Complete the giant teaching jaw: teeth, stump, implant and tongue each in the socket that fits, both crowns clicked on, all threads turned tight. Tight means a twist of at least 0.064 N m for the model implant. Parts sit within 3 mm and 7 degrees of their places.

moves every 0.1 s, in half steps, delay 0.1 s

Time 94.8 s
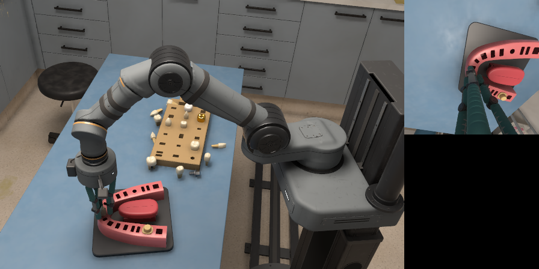C540 R448737447501600500546500589024e493624453

R500486500
R501476502
R501468502
R507464514500500500505
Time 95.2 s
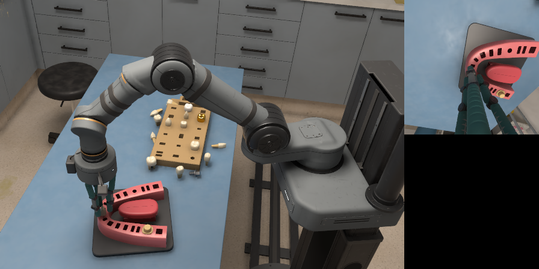C540 R448733448501600500546500589024e494623453

R518460541500498500500
R533462574500496500500
R546470602499494498500
R552480614
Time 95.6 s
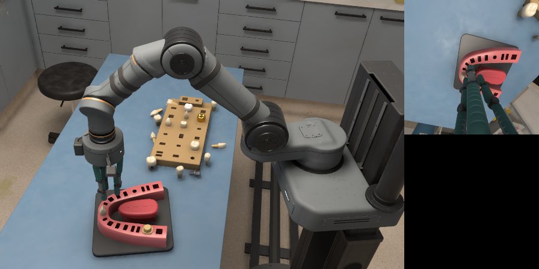C540 R453725458500600500544500590029e499616459

R551488617501496497500
R553492616502496499500
R553496616502496499500
R553496619501496497500
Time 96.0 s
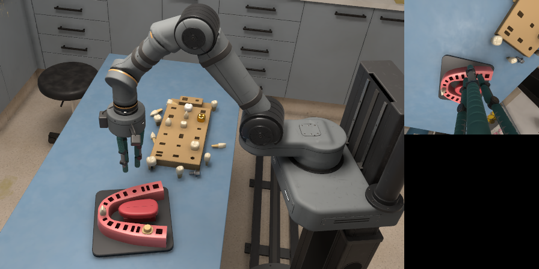C540 R464722483500600500541500591029e507609474

R553498619501496497500
R551502617502496499500
R552504614502496499500
R552504614502496499500
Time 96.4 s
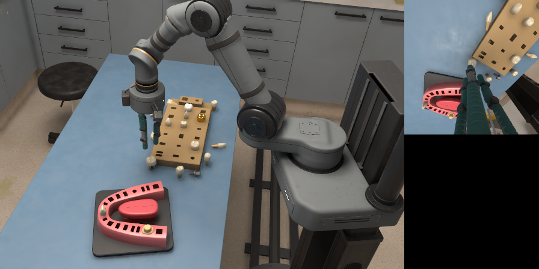C540 R475722509500600500538500592029e513607490

R551506617500496500500
R551510617500496500500
R551512617502496499500
R551514617502496499500
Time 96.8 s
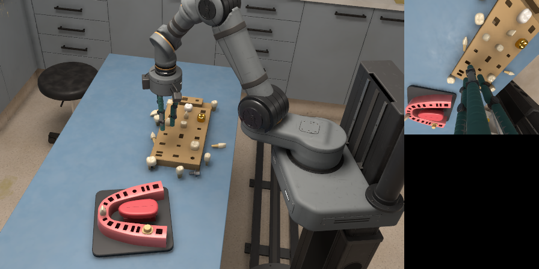C540 R486724534500600499535501594029e519608506

R551518617502496499500
R549522609500496500500
R543526597501496502500
R532530573503496501500
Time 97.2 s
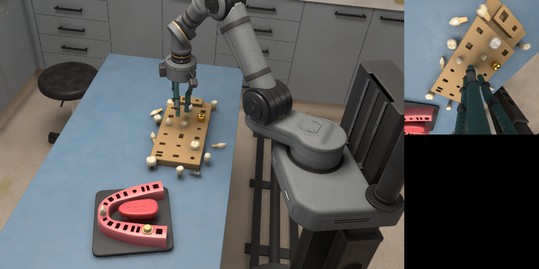C540 R497728558501600498532501595029e524612524

R522536551503496501500
R512530528
hold
hold
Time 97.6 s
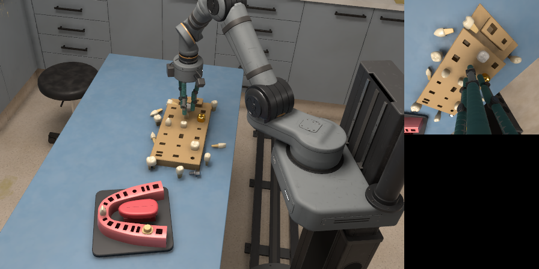C540 R501735568500600499530501595029e526618534

R499498498
hold
R498506501500498500500
R497518499
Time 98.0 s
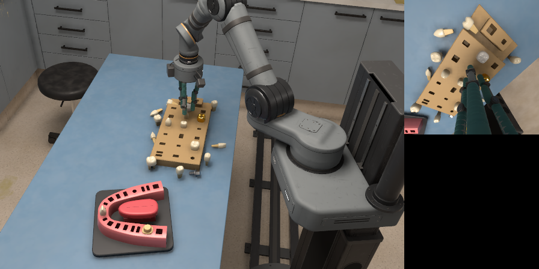C540 R501735568500600500530500595029e526618534

R497526499500498500500
R497530499
R500524500
R500516500
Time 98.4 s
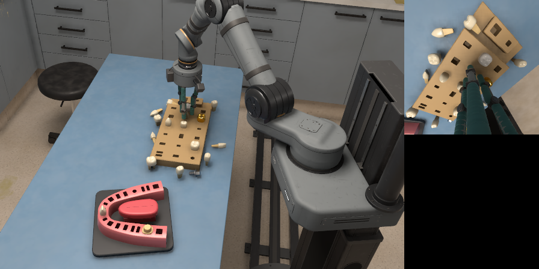C540 R500740567500600499529501596029e524621536

R500508500500500500471
hold
hold
hold
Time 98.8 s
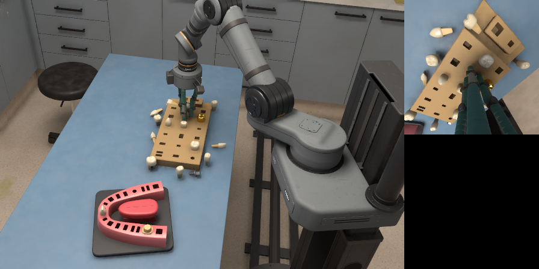C540 R500742567500600499529501596021e524622537

hold
hold
hold
hold
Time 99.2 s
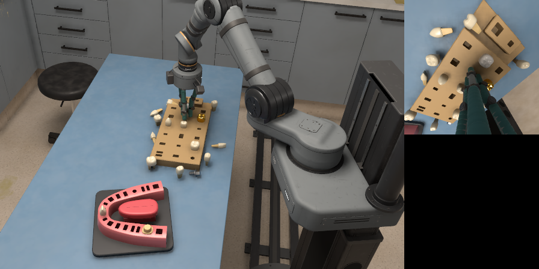C540 R500742567500600499529501596017e524622537

R500486500
R500462500
R501438497
R499422491
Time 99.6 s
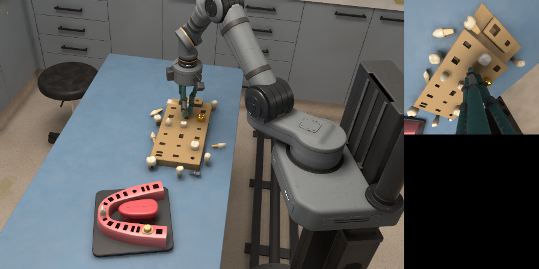C540 R500736568500600500529500596017e525620535

R493410478
R485400459
R476400439
R470408422
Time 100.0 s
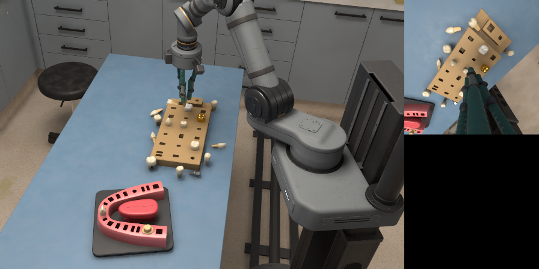C540 R498716562500600500529500596017e529610526

R463424409499498498500
R459436402499492498500
R456446395499484498500
R456456390498478497500
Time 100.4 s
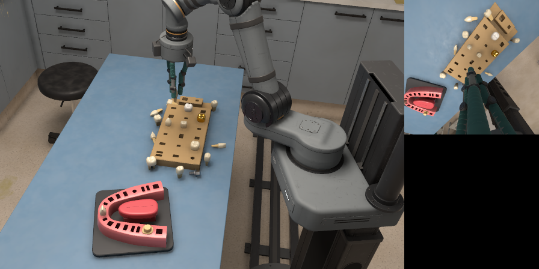C540 R490700542500600501524499597017e531602508

R455466388499472498500
R454474387497468499500
R452480385497468499500
R452486385498468501500
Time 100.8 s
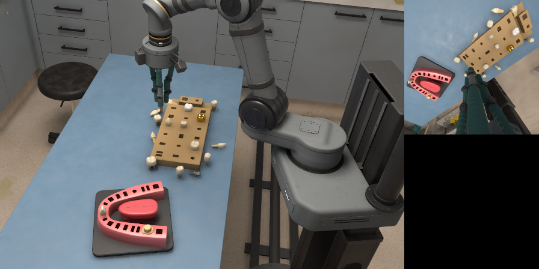C540 R481693518501600500504500600017e530599494

R452494385500466500500
R452500385500466500500
R451506386498466501500
R451514386498468501500
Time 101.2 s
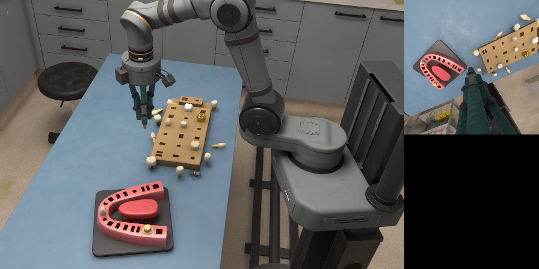C540 R470692494501600501479499598017e526599482

R452520388498470501500
R452528388498472501500
R454538391498478501500
R456550395498486501500
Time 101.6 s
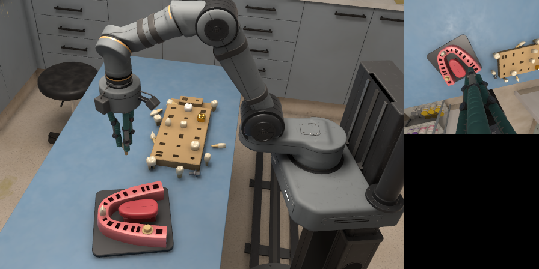C540 R460697470502600500458500591017e517602471

R459562402499492503500
R461576413
R467584428
R477584451
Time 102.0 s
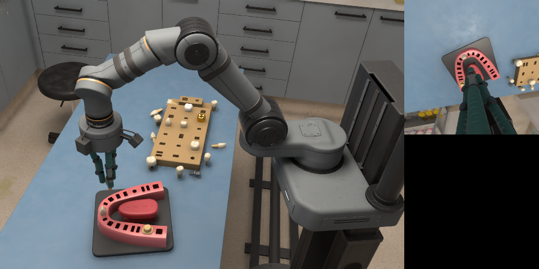C540 R452712449502600501453500588017e505610459

R486578471
R492564488
R496542498
R499518503
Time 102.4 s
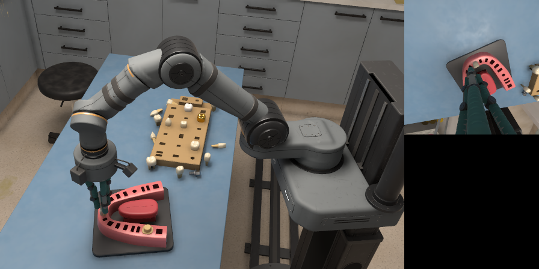C540 R450727443501600501453500589017e497618453

hold
hold
hold
hold
R498508501497500499500
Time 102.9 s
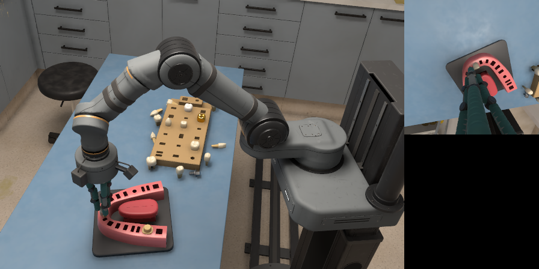C540 R450728443500600500454500589017e497619453

R497514499494498499500
R497518499
R497518499
R500522500
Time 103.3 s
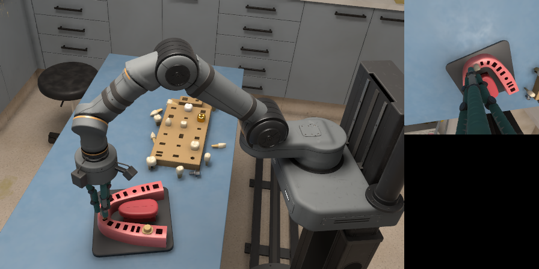C540 R449731443501600498453502588017e495621454

R500526500
R500522500
R498516501
R498508501
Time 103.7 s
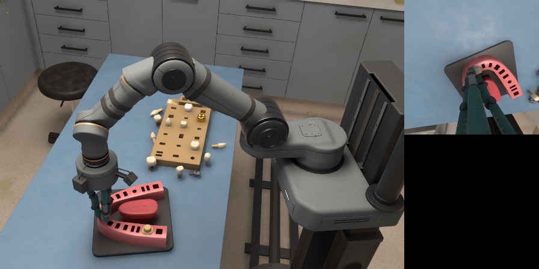C540 R450736443501600498453502588017e493623454

hold
hold
R497502499500500500510
R497502499500500500506
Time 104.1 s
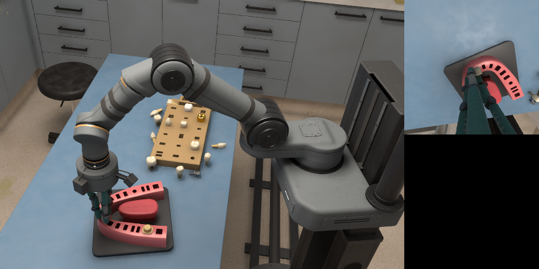C540 R450736443501600498453502588017e493623454

hold
R500500500
R500494500
R500486500
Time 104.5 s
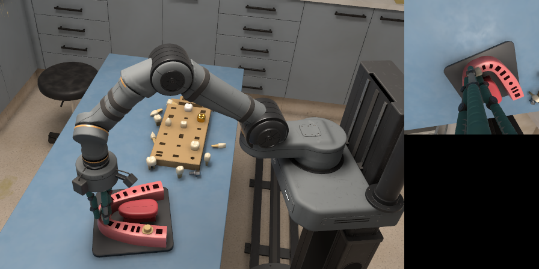C540 R449736443501600498453502588023e493624454

R500476500
R501468502
R508470519500506500510
R516474549500516500500
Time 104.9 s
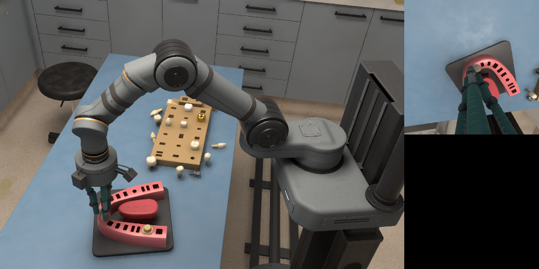C540 R449731444501600498453502588023e495621454

R527480583502522499500
R535486607502524499500
R539492616501524497500
R539494620501522497500
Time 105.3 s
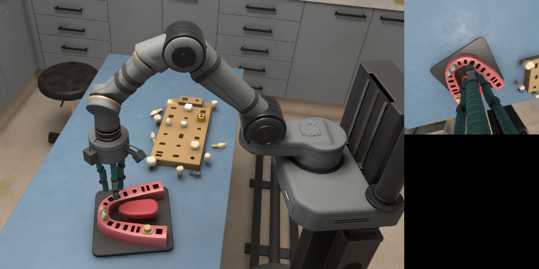C540 R455727462500600498468502595033e500615464

R539496620502522499500
R539498620502522499500
R539500620502520499500
R539502620502520499500
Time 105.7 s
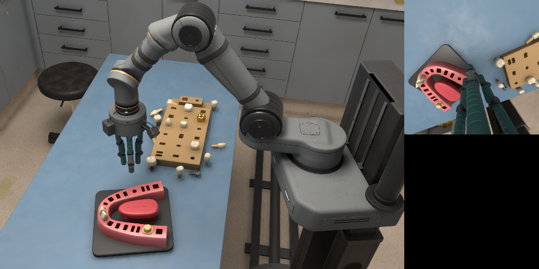C540 R464726488501600498484502599033e505611480

R539502620502520499500
R538502622502520499500
R538504622502520499500
R539506620502520499500
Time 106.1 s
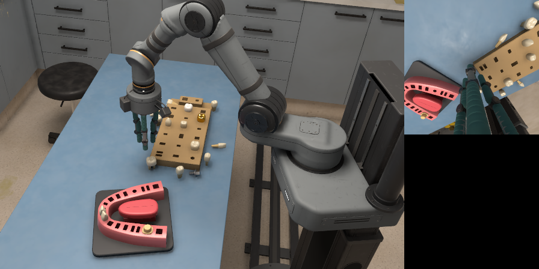C540 R472727514501600499499501600033e509610496

R539508620502522499500
R538510619500522500500
R536512613500522500500
R531514602503520501500
